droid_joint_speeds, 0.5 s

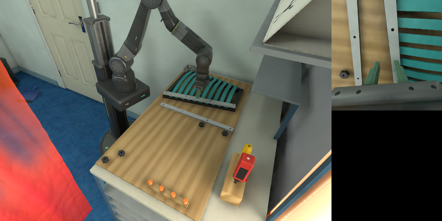R joints -30 37 86 0 57 3, 520 196 93, 0 0 -100, -45 89 0, 32. Torso joints 484. Base. Camera 1010 -538 745, -53 52 -67, 69 72 1

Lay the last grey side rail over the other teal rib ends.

[0.33, 0.06, -0.13, -0.01, 0.06, -0.06, 0.65, 0.000, 0.000, 0.000, 0.000]
